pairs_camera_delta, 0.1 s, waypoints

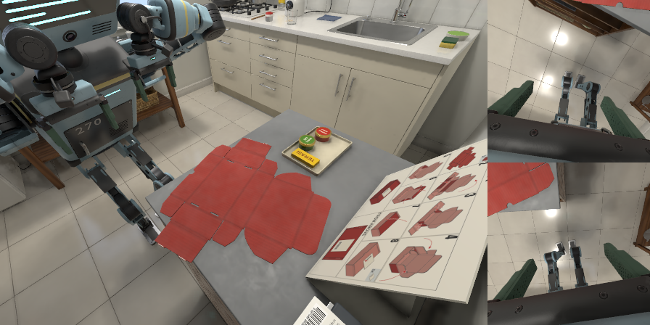R -384 -67 550, 6 71 70, -60 58 -55, 110. L -287 -247 744, 5 71 70, -60 58 -55, 110. Base. Camera 532, -5 -71 -70

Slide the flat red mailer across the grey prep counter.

R: position x=+0 y=+0 z=+0 | L: position x=+0 y=+0 z=+0 | base forward=-4 left=+56 turn_left=-5.1
